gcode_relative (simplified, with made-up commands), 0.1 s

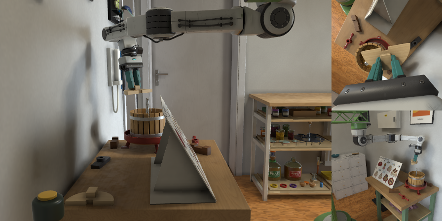R 826 -248 301, -15 14 -98, 68 73 0, 27. Base. Camera 671 1057 410, 2 -99 -17, -100 -1 -1

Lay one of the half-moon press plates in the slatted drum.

G91 G1 X-1.3 Y-5.8 Z2.2 A0.0 B0.0 C4.6 S0.1
